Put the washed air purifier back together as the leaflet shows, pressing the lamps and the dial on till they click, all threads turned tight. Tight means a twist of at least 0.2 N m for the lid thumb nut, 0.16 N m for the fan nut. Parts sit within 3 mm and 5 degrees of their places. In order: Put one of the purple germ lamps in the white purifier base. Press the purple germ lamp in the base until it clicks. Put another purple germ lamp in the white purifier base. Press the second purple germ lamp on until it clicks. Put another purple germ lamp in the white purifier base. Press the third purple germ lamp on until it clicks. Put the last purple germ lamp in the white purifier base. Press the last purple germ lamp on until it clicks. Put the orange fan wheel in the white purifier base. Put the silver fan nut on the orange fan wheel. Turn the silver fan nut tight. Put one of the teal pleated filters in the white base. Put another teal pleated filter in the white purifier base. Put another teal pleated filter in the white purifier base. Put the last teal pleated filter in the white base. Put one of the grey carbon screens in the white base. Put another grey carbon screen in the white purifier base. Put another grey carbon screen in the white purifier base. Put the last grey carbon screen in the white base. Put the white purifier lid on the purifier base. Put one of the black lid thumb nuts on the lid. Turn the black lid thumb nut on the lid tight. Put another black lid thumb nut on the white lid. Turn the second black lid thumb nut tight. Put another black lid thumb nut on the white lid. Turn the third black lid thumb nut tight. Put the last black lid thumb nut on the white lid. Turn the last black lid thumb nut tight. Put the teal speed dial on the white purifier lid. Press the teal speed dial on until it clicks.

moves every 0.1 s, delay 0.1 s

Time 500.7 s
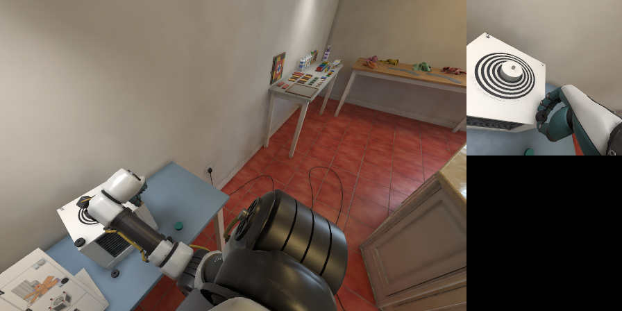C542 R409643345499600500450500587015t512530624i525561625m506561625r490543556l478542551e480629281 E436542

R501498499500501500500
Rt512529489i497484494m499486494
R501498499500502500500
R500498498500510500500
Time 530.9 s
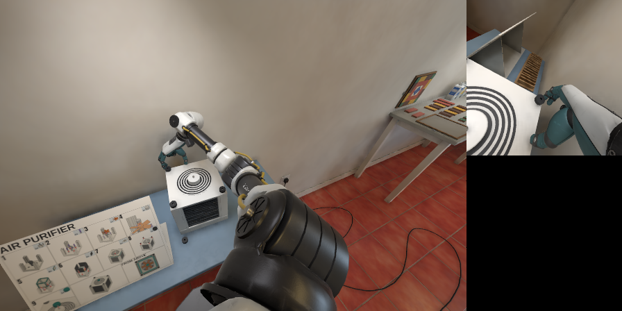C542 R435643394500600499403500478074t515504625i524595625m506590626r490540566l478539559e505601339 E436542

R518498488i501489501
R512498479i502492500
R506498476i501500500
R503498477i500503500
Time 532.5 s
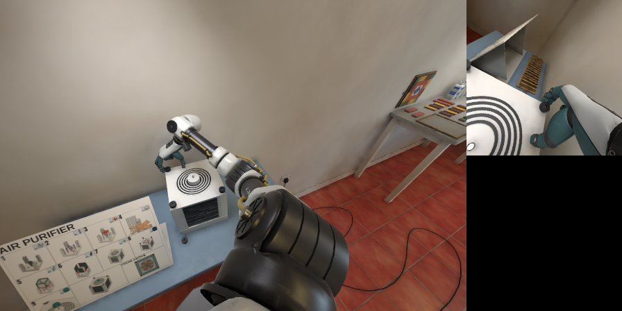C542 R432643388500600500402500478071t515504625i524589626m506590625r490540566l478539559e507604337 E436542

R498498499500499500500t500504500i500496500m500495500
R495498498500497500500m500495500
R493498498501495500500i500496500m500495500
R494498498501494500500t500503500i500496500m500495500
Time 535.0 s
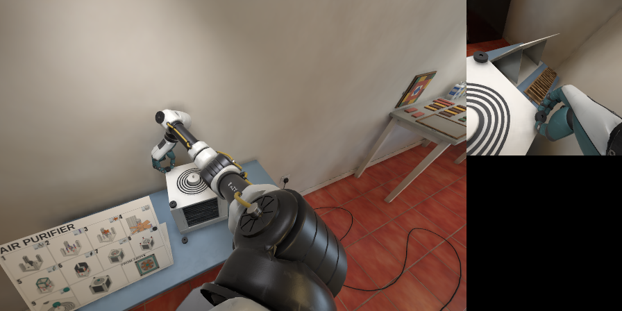C542 R426642386500600500416500446018t515529624i524561626m507561625r490540563l479540557e489598337 E436542

R501498498501515500500l500500498
R501498499501522500500t502520494r500500497l500500498
R501498499500527501500l500500498
R501498499500529501500t505522492i497487495m500489495r500501497l500501498
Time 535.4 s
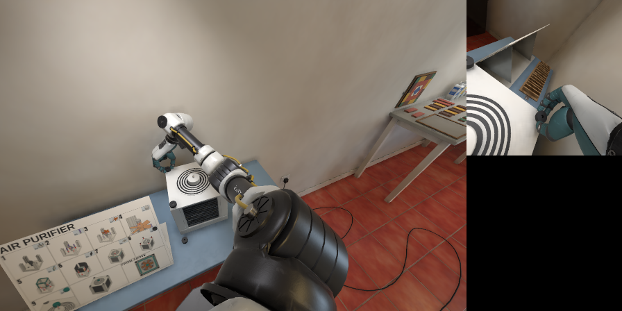C542 R426643386501600500406501465016t513529624i524561626m506561625r490540560l479540554e497603336 E436542

R500498499500529500500t506524491i497486495m500488494l500501498
R500498499500529500500t507526490i497485494m500486493
R500498499500529500500t507528489i496484494m499486493r500501499l500501499
R500498499500529500500l500501499
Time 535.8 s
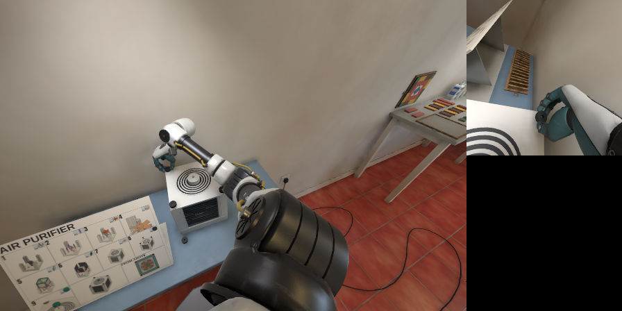C542 R426643387500600500400500507015t512530624i525560625m507561625r490541557l479541552e507609333 E436542

R500497499501526500500t509528489r499501499
R501497499501518500500
R501498500500512500500
R501498500500510499500t513528489r500502499
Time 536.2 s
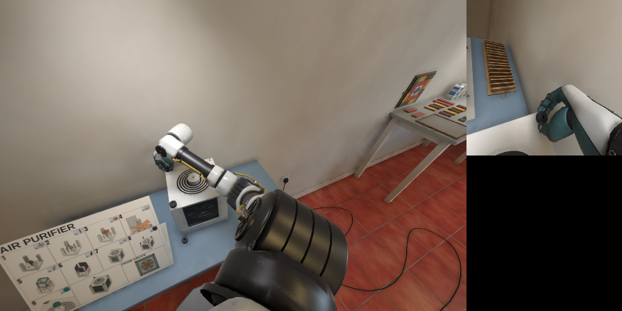C542 R426643387500600500409500542015t509530624i524560625m506561625r490542556l478542551e509614328 E436542

R501497498500510499500
R500497498500510500500
R500498498500510500500t514528489i497483494
R501498498500498500500
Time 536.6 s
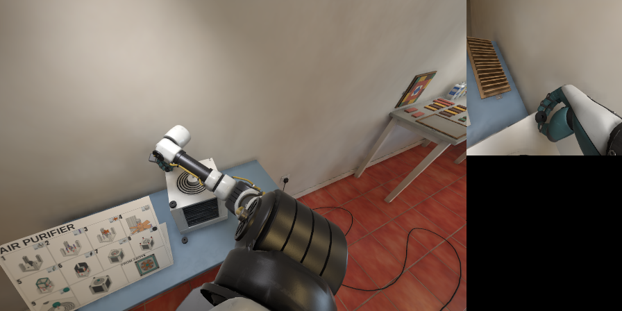C542 R426643387500600500416500555015t510530624i524560625m506560625r490543556l478542551e507616326 E436542

hold
Rt515528489i497483493
hold
hold
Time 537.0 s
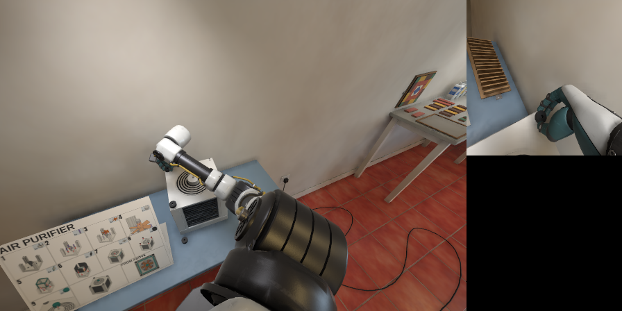C542 R426643387500600500415500553015t511530624i525560626m506560624r490543556l478542551e507615326 E436542

R500498497500510500500
R500498497500518500500
R500498497500514500500t515529488i495482492
hold
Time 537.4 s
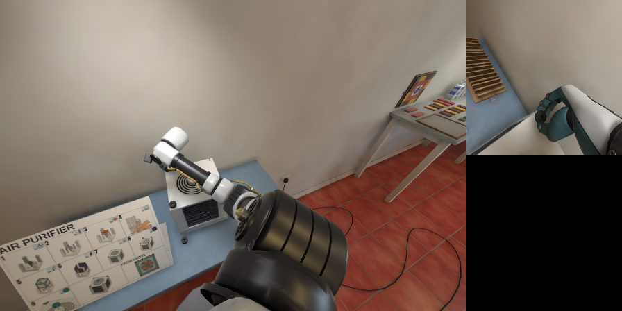C542 R426643387500600500424500565014t511530624i525559626m506560624r490543556l478542551e506617324 E436542

hold
R500497497500501500500t517529488
hold
Rt514522492i497486495m500491496
Rt505508499i499495499m500497499
Rt500499500i500501500m500501500
Rt500497500i500503500m500503500
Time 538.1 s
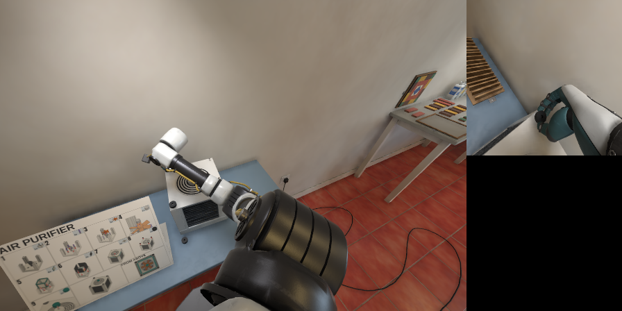C542 R426642387500600500426500567016t511530624i524561626m506560625r490543556l478542551e505618323 E436542

Rt501495499i500505499m500504499
Rt503487500i500515499m500514500r500498504l500499504
Rt504490500i500513499m500515500l500499503
Rt503495501i500508500m500509501r500498507l501498506
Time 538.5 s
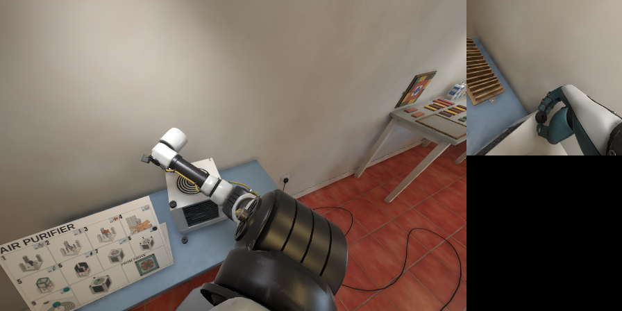C542 R426642387500600500426500567029t511523624i524568625m506567625r490543557l478541552e505618323 E436542

Rm500501500r500500504l500499503
Rt501501500r500500504l500500503
Rt501501500i500499500m500499500l500500502
Rr500500502
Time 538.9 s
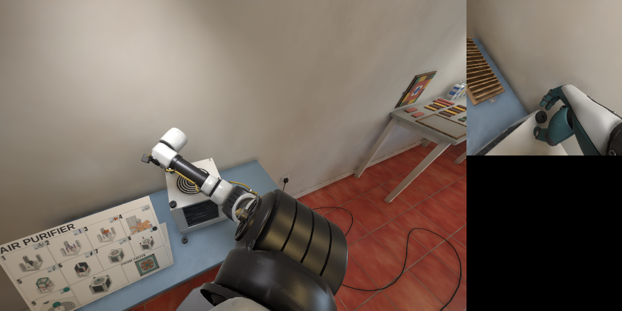C542 R426642387500600500426500567042t514518624i524576625m506575625r490541563l478540557e505618323 E436542

Rr500500502
Rl501500501
Rr500499501
R500492499
R500484499
R501474498500503500500
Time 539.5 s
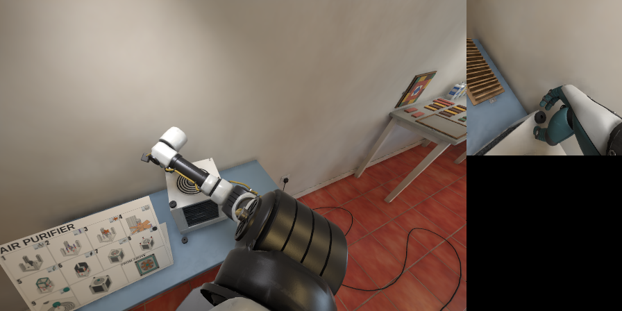C542 R426640387499600500426500567041t515519624i524575625m506575625r490540566l479539559e505617324 E436542

R503470496499507501500
R504475494498512502500
R506485492498516502500
R508491491498518502500
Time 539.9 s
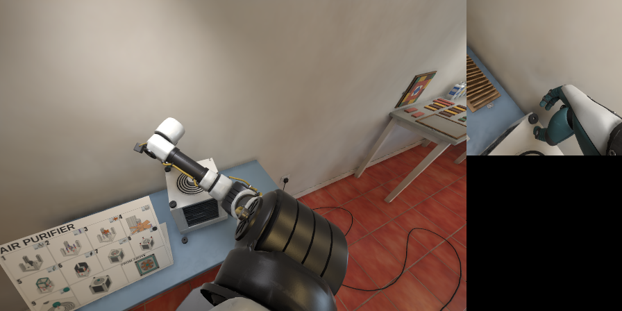C542 R427630385497600498436500577041t515519624i524575625m506575625r490540566l479539559e504616326 E436542

R508494491498518503500
R508494491498518503500
R508494491498518503500
R508494490499518503500
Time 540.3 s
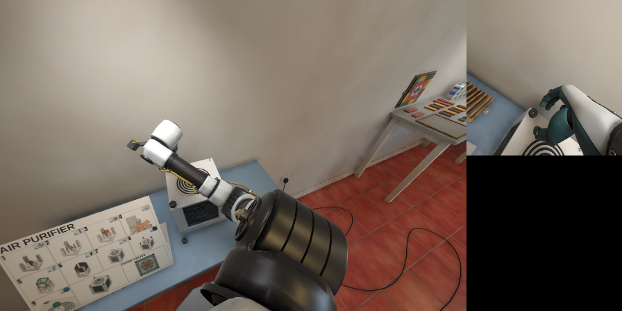C542 R431628382492600497459500591041t515519624i524575625m506575625r490540566l479539559e504618323 E436542

R508494490499518503500
R507493491499517503500
R506494492499515502500
R504496495500511502500
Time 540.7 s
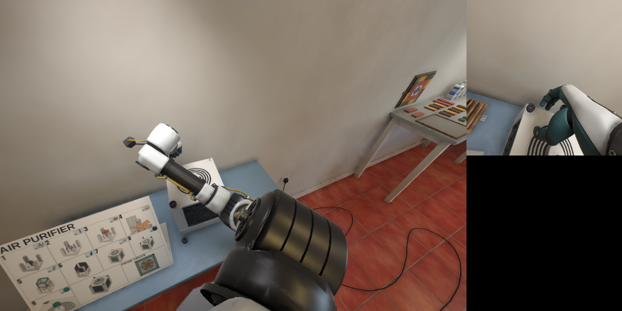C542 R434626379486599498484500599041t515519624i524575625m506575625r490540566l479539559e503621319 E436542

R502497497500507501500
R501498498
hold
R500499499500500500500
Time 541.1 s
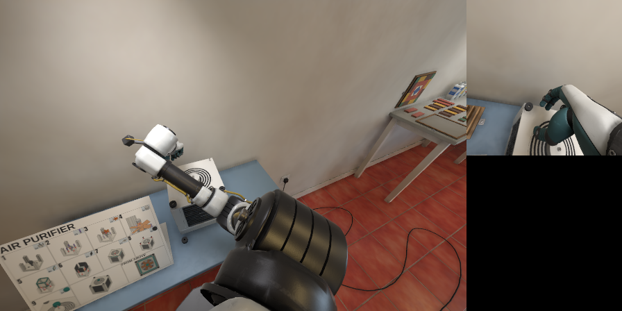C542 R435626378485599499493500600041t515519624i524575625m506575625r490540566l479539559e501622317 E436542

hold
B499500501
B491503510
R501498498 B477509524
B463513539
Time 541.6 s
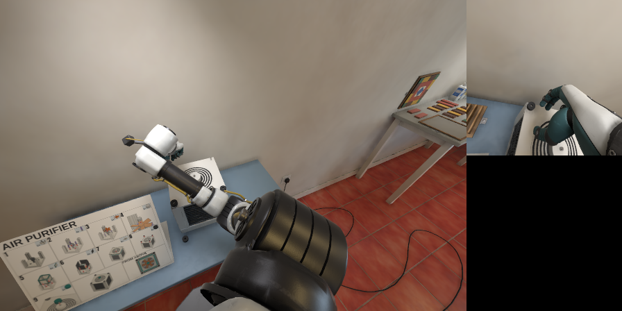C543 R435627377485599498493501600041t515519624i524575625m506575625r490540566l479539559e503622316 E436542

B455515546
B455515546
B463513538
B478508524
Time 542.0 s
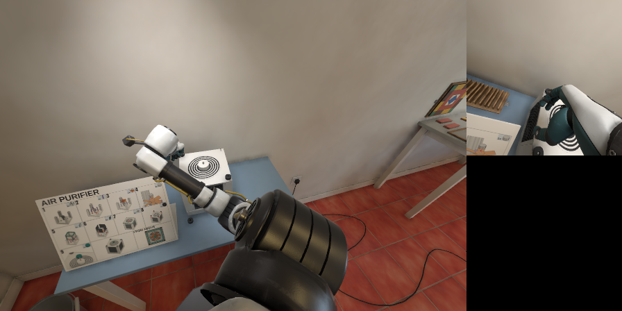C542 R435625378485599499493499600041t515519624i524575625m506575625r490540566l479539559e501622321 E436542

hold
hold
hold
hold
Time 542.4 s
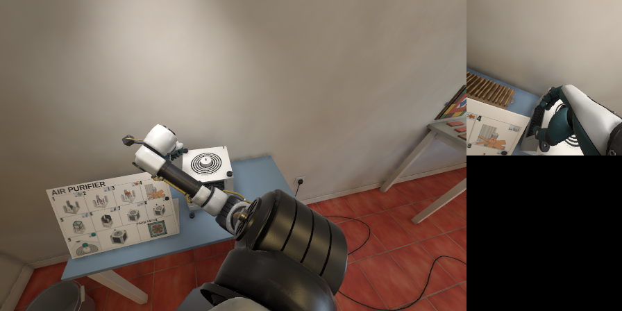C542 R434626379485599498493501600041t515519624i524575625m506575625r490540566l479539559e500621317 E436542

hold
hold
hold
hold
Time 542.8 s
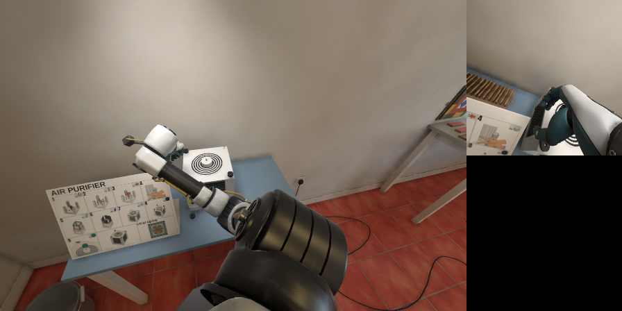C542 R435625378485599499493500600041t515519624i524575625m506575625r490540566l479539559e501622318 E436542

hold
hold
R500498498500502500500
R501496495500505501500
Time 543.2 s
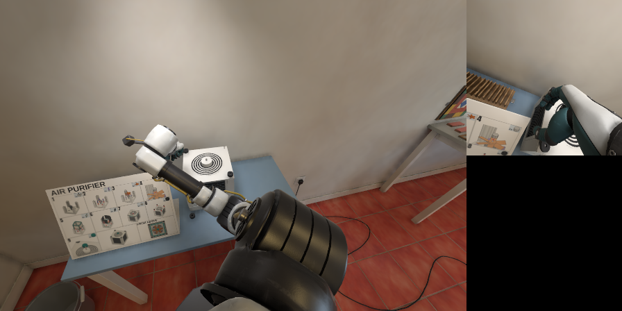C542 R435626378485599499493500600041t515519624i524575625m506575625r490540566l479539559e501622317 E436542

R504496489500510503500
R507496481501514504500
R512498471501517504500
R513500464500518504500
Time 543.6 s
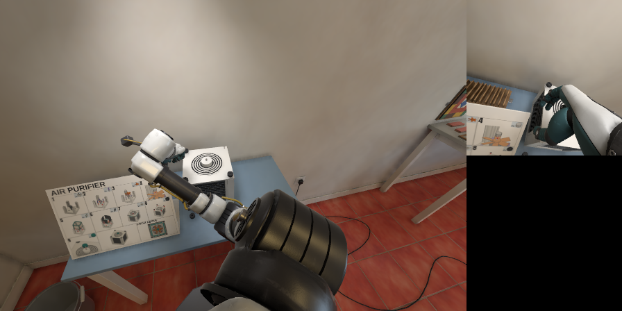C542 R437625372480598502510500600041t515519624i524575625m506575625r490540566l479539559e499624313 E436542

R511506465500519503500
R507512471501519503500
R503518476501519503500
R500521480501518503500
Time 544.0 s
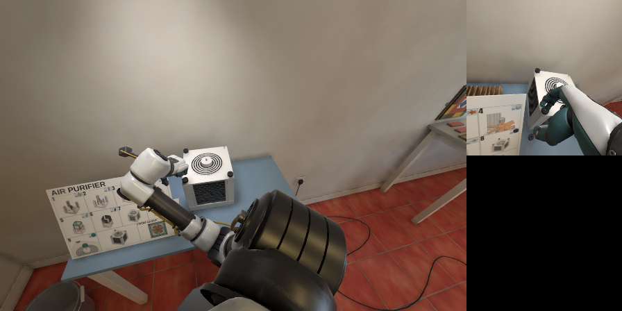C542 R441629360476597510537500593041t515519624i524575625m506575625r490540566l479539559e495631297 E436542

R499523483501518502500
R498523485502519502500
R499525488502519502500
R500527491502519502500
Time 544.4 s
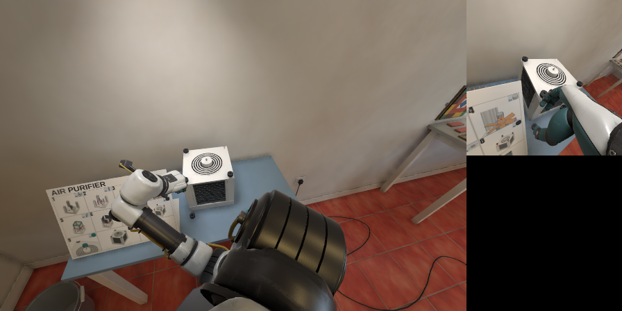C542 R440639353477595518561500579041t515519624i524575625m506575625r490540566l479539559e491633283 E436542

R502527494502519502500
R504527498503518503500
R507529502503518503500
R510531506503519502500
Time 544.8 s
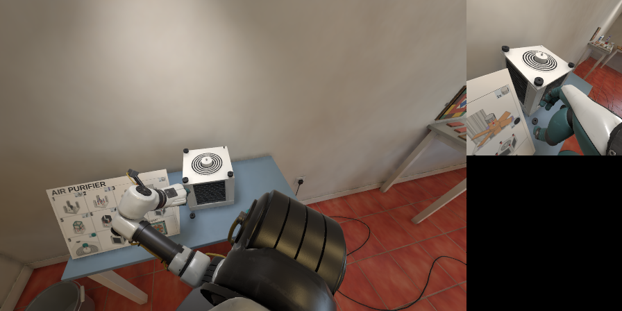C542 R442652352480594528581500559041t515519624i524575625m506575625r490540566l479539559e491634279 E436542

R513533510503519502500
R514535513504518502500
R513537513504516501500
R510538510503514501500
